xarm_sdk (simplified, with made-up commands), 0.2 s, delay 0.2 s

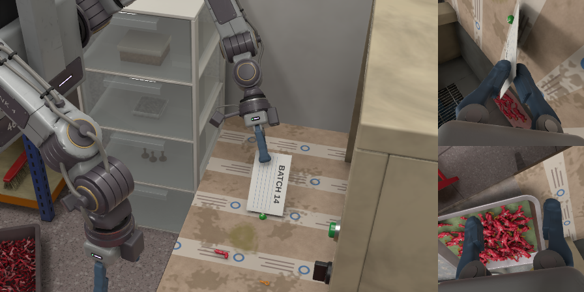R 414 -278 191, 0 0 -100, 0 100 0, 72. L 472 191 86, 48 -56 -67, -14 70 -69, 2. Base. Camera 806 -781 936, -32 71 -63, 91 42 1
right.set_servo_cartesian([413.9, -278.4, 191.1, -180.0, 0.0, 180.0])
right.set_gripper_position(850)
left.set_servo_cartesian([472.1, 191.5, 86.2, -134.0, 14.9, -153.5])
left.set_gripper_position(21)
base.move(0.0, 0.0, 0.0)

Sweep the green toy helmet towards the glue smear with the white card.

right.set_servo_cartesian([414.0, -278.2, 191.1, -180.0, 0.0, 180.0])
left.set_servo_cartesian([471.4, 130.2, 122.5, -143.9, 17.8, -167.3])
left.set_gripper_position(0)
base.move(-0.1, 0.1, 0.0)
